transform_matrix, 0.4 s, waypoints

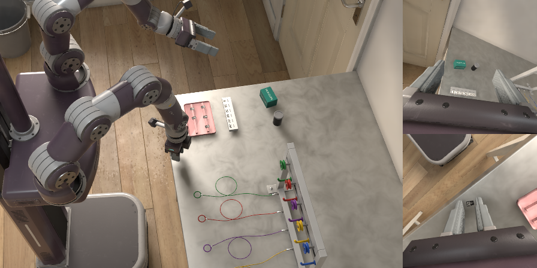R 383 40 22, 0 0 -100, 39 92 0, 24. L 517 301 279, 88 -14 -44, 0 -95 31, 94. Camera 382 -916 1695, 4 52 -85, 100 -7 1
right matrix: -0.920 0.392 -0.001 0.383 0.392 0.920 0.002 0.040 0.002 0.001 -1.000 0.022; gripper: 0.024
left matrix: 0.466 0.004 0.885 0.517 0.276 -0.951 -0.141 0.301 0.841 0.310 -0.444 0.279; gripper: 0.094

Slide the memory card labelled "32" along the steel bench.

right matrix: -0.923 0.384 0.004 0.385 0.384 0.923 0.005 0.038 -0.002 0.007 -1.000 0.019
left matrix: 0.465 0.004 0.885 0.518 0.276 -0.951 -0.141 0.300 0.841 0.309 -0.443 0.280
